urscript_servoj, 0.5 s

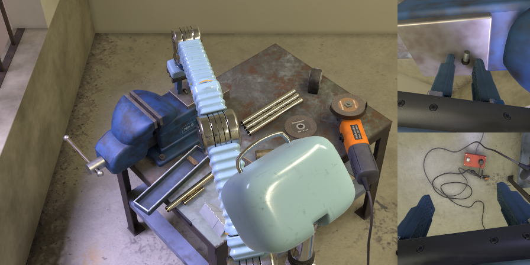R joints -47 32 -9 55 -11 106 37, 451 20 775, 0 0 -100, 0 100 0, 94. L joints 51 29 -15 42 -4 76 9, 337 791 608, 8 25 -96, -95 31 0, 28. Torso joints 133. Camera -528 -399 1916, 42 56 -72, 76 -65 -6
servoj([-0.8170, 0.5589, -0.1502, 0.9624, -0.1970, 1.8440, 0.6475]) # right
rq_move(0) # right
servoj([0.8946, 0.5115, -0.2576, 0.7359, -0.0705, 1.3282, 0.1523]) # left
rq_move(178) # left
set_torso([0.133])

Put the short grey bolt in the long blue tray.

servoj([0.8946, 0.5128, -0.2576, 0.7342, -0.0706, 1.3301, 0.1524]) # left
rq_move(254) # left
